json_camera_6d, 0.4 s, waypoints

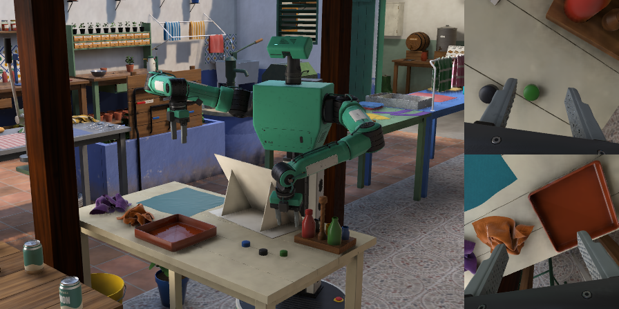R -216 -66 2429, 1 97 24, 52 20 -83, 79. L 206 249 2199, 12 86 50, 93 8 -35, 55. Base. Camera 887, -1 -97 -24
{"right": {"position": [-0.216, -0.066, 2.429], "rotation": [0.855, -0.139, 0.500, 0.519, 0.201, -0.831], "gripper": 0.079}, "left": {"position": [0.206, 0.249, 2.199], "rotation": [0.337, -0.506, 0.794, 0.934, 0.076, -0.348], "gripper": 0.055}, "base": [0.000, 0.000, 0.000]}

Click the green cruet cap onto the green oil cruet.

{"right": {"position": [-0.215, -0.066, 2.429], "rotation": [0.855, -0.139, 0.500, 0.519, 0.202, -0.830], "gripper": 0.079}, "left": {"position": [0.189, 0.320, 2.192], "rotation": [-0.078, -0.515, 0.853, 0.997, -0.030, 0.073], "gripper": 0.055}, "base": [0.000, 0.000, 0.000]}
